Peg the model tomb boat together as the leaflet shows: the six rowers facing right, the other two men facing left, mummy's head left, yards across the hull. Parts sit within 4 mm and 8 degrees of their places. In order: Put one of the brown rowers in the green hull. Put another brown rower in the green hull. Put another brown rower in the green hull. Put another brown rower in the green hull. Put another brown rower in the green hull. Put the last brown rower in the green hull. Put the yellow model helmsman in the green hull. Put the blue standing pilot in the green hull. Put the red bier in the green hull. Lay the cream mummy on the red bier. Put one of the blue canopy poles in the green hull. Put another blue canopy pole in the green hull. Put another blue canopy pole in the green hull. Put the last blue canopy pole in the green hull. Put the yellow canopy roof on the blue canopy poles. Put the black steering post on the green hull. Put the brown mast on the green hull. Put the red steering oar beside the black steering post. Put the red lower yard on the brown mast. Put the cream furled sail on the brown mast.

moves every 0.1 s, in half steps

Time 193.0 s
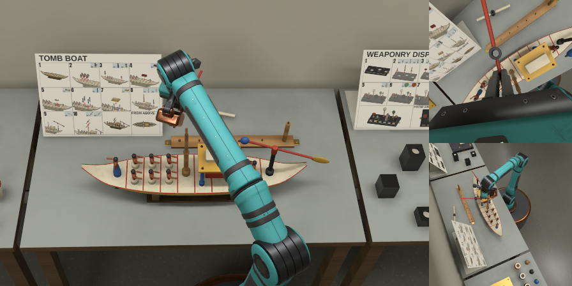C554 R488840532507597523596500471007

R518466365500452500500
R518478379500458500500
R517488398498464500500
R511498427498474500500
R508508454498484500500
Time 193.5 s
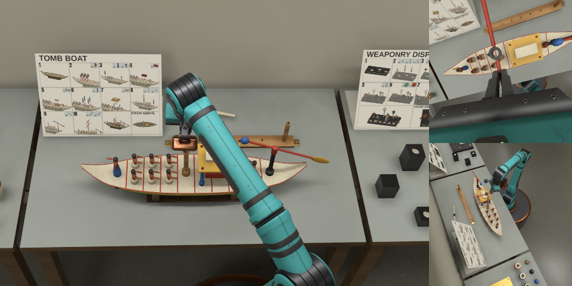C554 R491835509500597524600500500007

R504510476
R502510490500496500500
R500506496
hold
hold
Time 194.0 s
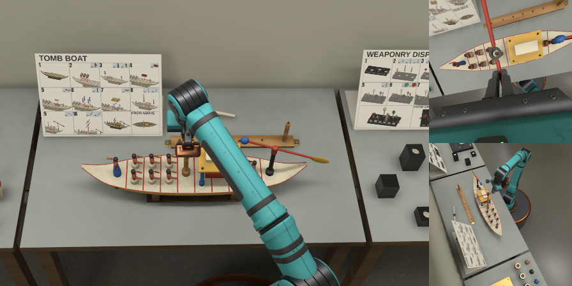C554 R491837506499597524600500504007

hold
R500508498
R498518496
R498528496
R500532496
R500536498
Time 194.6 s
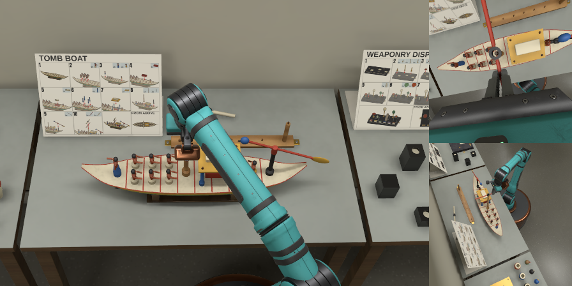C554 R491841506499597524600500504007

R502538498500498500500
R500534498
R502528498
R500526498
R500530498
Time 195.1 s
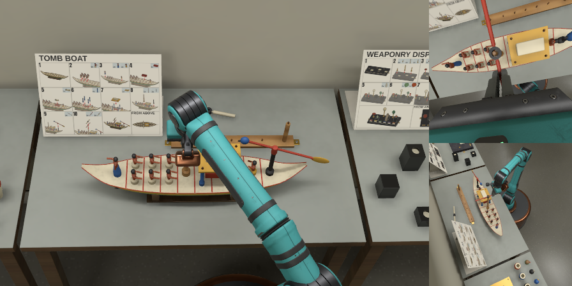C554 R491848506499597524600500505007

R500546498
R500562498
R500572498
R500576498
R500568498
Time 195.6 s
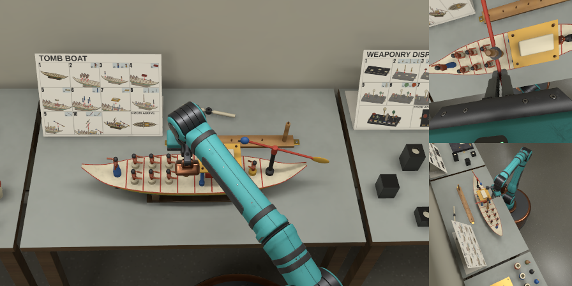C554 R491861506499597524600500505007

R500558498
R500542496
R500530498
R500520498
R500512498
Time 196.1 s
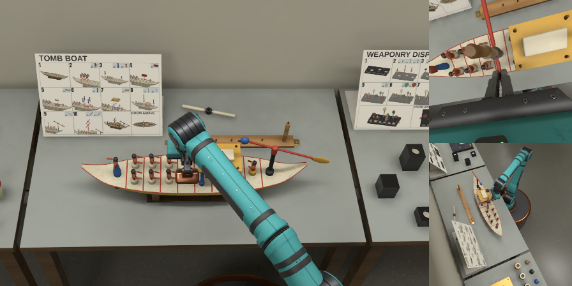C554 R491870506499597524600500505007

hold
hold
hold
R500500500500500500515
hold
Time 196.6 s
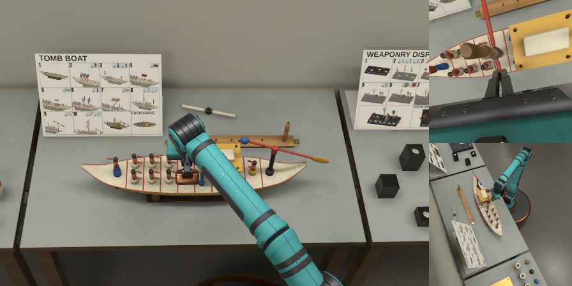C554 R491870506499597524600500505007

hold
hold
R500496498
R500484498
R502468498500502500500
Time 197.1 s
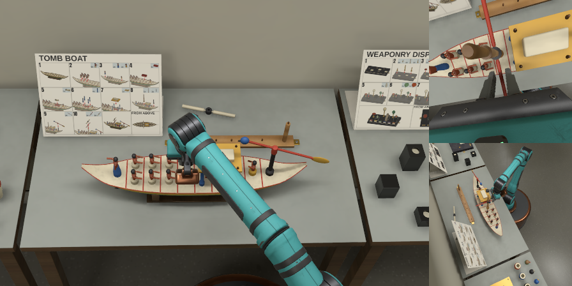C554 R491870506499597524600500505022

R502434498498512500500
R502404498496522500500
R502378498494534500500
R504368504494540500524
R507372524494544500500
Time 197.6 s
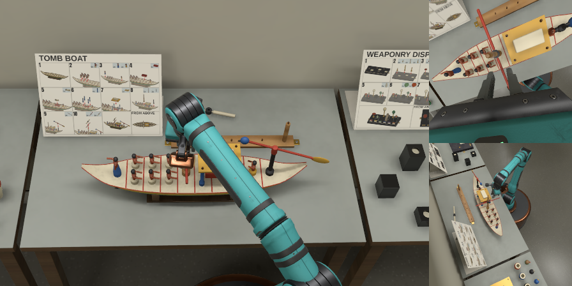C554 R492849506503598521599500486038

R511390547494546501500
R516422568494542501500
R517454578496536501500
R517480568498528501500
R513496555498522501500
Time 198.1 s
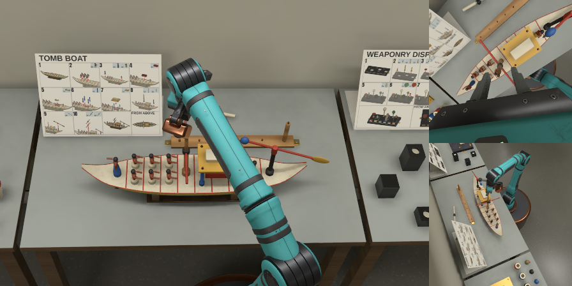C554 R494836520507598516592500461046

R513502547498518501500
R512508552498520501500
R517518574498528501500
R519530596496536502500
R524542613497542502500
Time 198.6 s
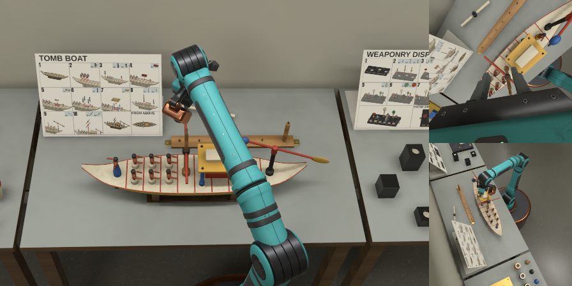C554 R497840534509599512583500444046

R525554619497546502500
R525564617498548504500
R526574613497550505500
R524584607497550506500
R523592602497548506500
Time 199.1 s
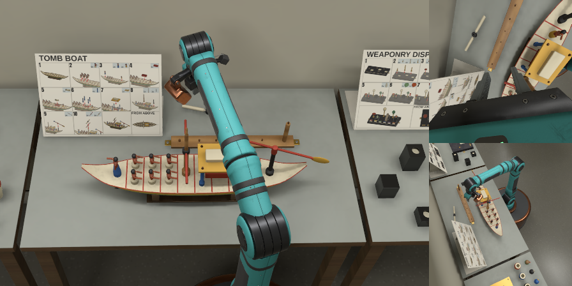C554 R502855558509599506559500420046

R521598596498548506500
R518604590498548506500
R517608585499548506500
R517612582498548504500
R514614580500548506500
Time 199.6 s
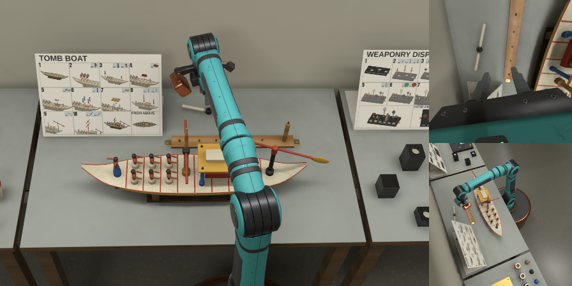C554 R506876576506600501529500404046

R514614578500548506500
R514616578500550506500
R516612578501548506500
R515610574501546506500
R513602567502542506500
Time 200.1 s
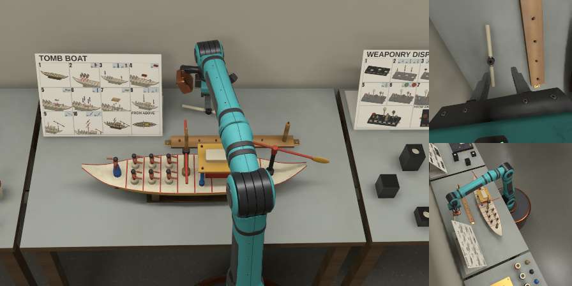C554 R508900592502600500495500400046

R509584552502536504500
R507568538502528504500
R503548522
R502532510500508502500
R500516502
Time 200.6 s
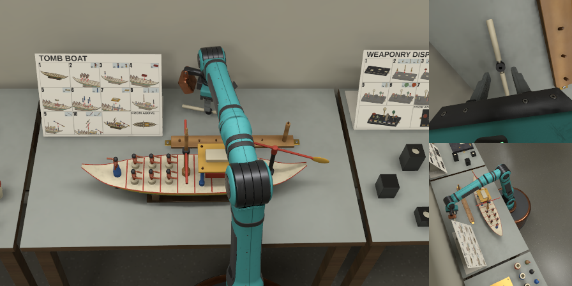C554 R509913599500600500480500402046

R500508500500502500500
hold
R500500498
hold
hold
R501514496
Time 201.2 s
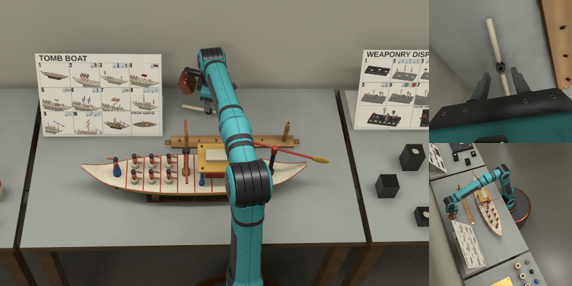C554 R509913599500600500479500402046

R503530495
R503542495
R502544498
R500532498
R500520498
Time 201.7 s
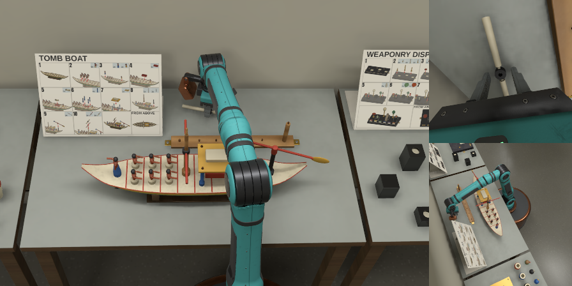C554 R510921599500600500479500402046

hold
hold
hold
R500498498500500500460
R500498498500500500460
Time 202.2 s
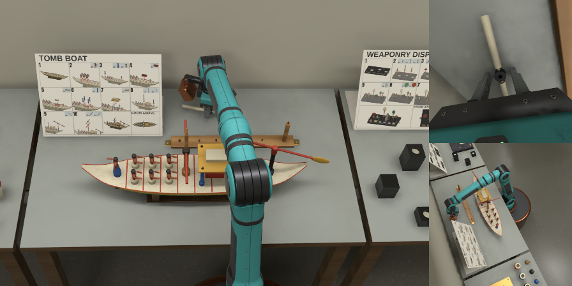C554 R510922599500600500479500402031

R500498498500500500460
R502496498500500500477
hold
hold
R500490500
R500476500502504500500
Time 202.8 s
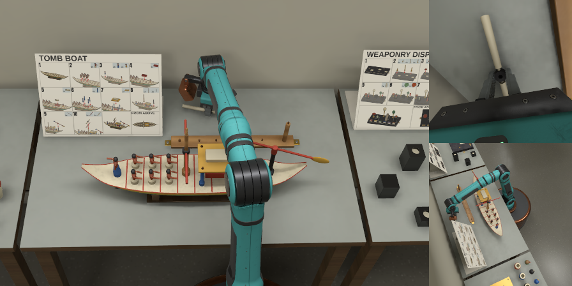C554 R510922599500600500479500402023

R500448498502510500500
R499412494500522500500
R496384482500532500500
R494368469500538500500
R491372452500540500500
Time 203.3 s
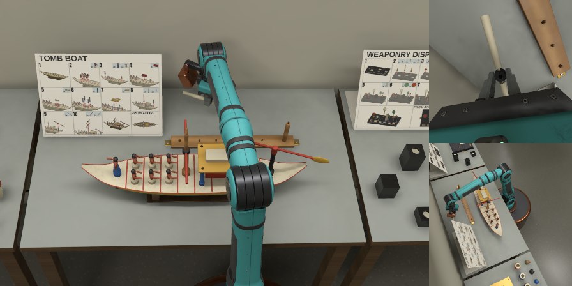C554 R509902596500600500462500408023

R488386440500538500500
R486410440500532500500
R488436447500524500500
R491454457500518500500
R492462460500516500500
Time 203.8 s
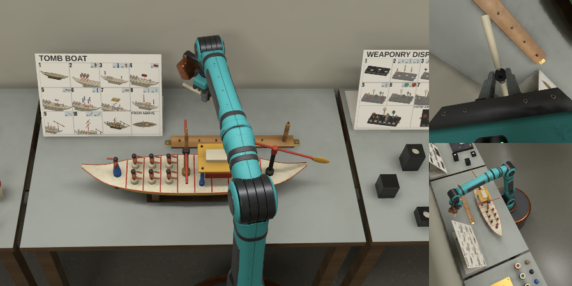C554 R507887586500600501444501417023

R489456450498518501500
R484440428498526501500
R480422408500534500500
R477412393500540500500
R477406388500542500500
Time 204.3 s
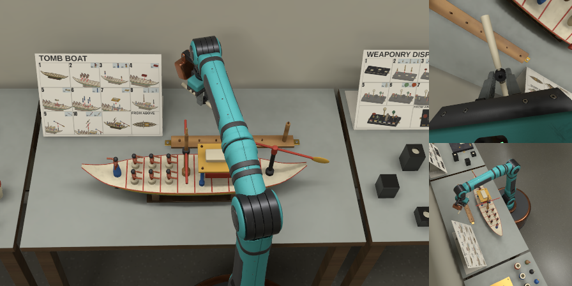C554 R503874570500600501428500431023

R476406387500544500500
R476406387499544501500
R474404385499544502500
R475404385499544502500
R474404384500542500500
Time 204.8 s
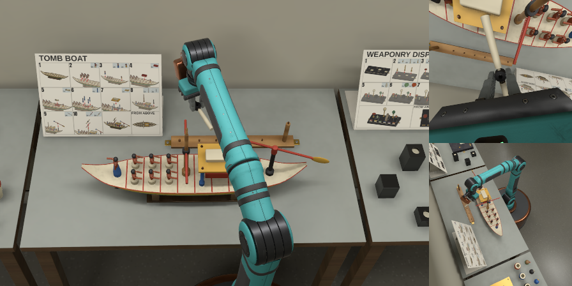C554 R498855547500600501410500456023

R474406385498542499500
R475404386498544499500
R476410388497542501500
R476420394499540502500
R481444407500534500500
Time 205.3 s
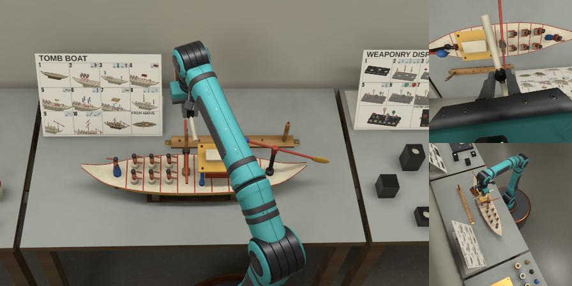C554 R493837525500600501401500485023

R483474426500526500500
R489500448498518500500
R495516471498512500500
R499518488
R500512494
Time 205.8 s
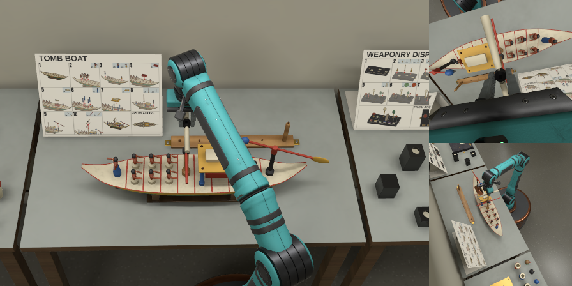C554 R491837517500600500400500496023

R500506496
hold
hold
hold
R502506498
R502514500500502500500
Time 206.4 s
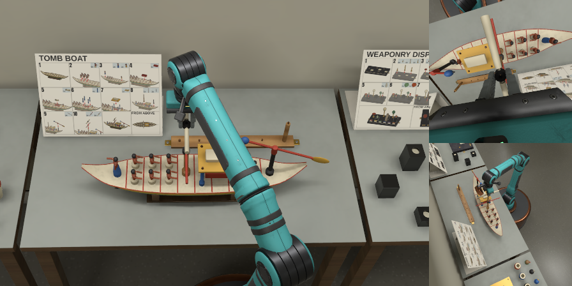C554 R491838516500600500400500496023

R502518500
R502518500
R502518498
R502520498
R500526498
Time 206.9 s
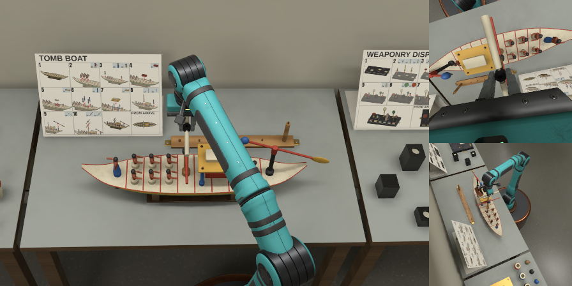C554 R491842517500600500400500497023

R500530498
R500530498
R500526498
R500516498
R500510498
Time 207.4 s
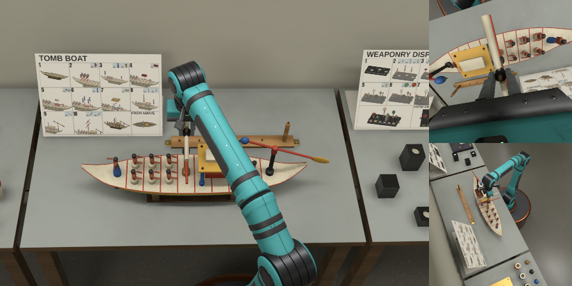C554 R491848517501600500400501497023

hold
R502502498
hold
hold
R500502498500500500515
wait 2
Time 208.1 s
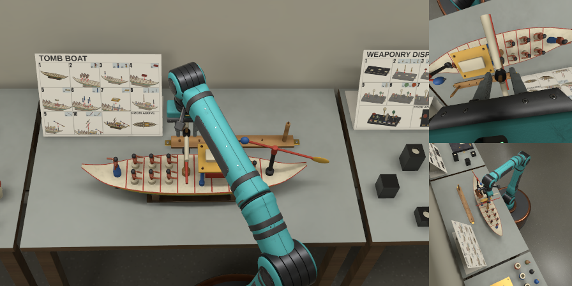C554 R491849517500600500400500497038

hold
R502490496
R502480498
R502456498
R502428498
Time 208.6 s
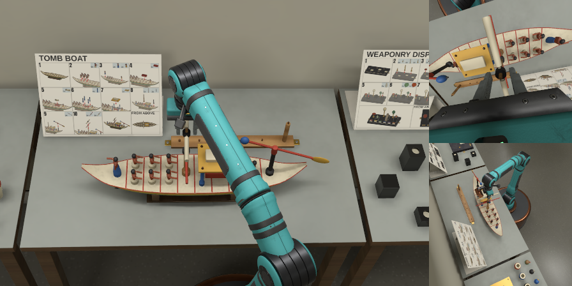C554 R491845517500600500400500497038

R496404498500500500532
R486394498
R462406497
R432428494
R404456493500500502500
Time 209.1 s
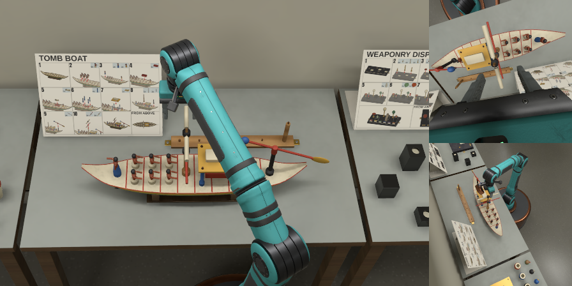C554 R484827516500600500400500497070

R386478492
R382492492
R390496492
R410498493
R434498494
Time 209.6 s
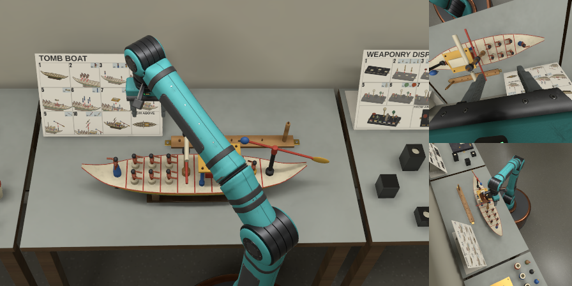C554 R463825515500600500400500497070

R458498495
R478498497
hold
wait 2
R502498498
hold
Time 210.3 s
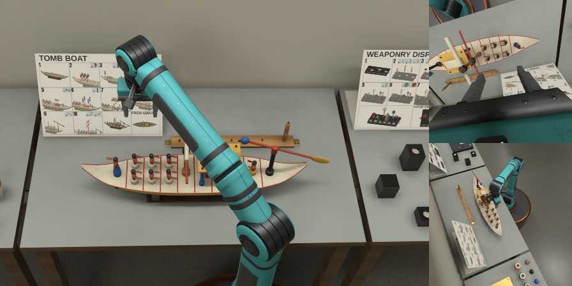C554 R458825515499600500400499497070

hold
hold
hold
R504498498
hold
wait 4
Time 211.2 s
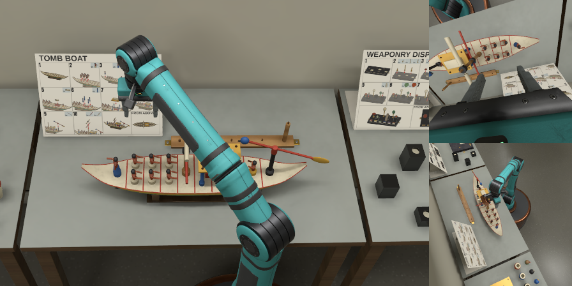C554 R459826515499600500400499497070

hold
hold
hold
hold
hold
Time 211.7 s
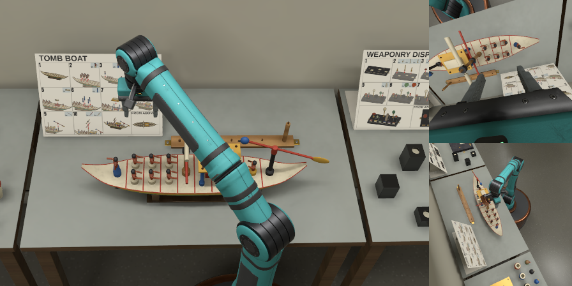C554 R459826515499600500400499497070

done
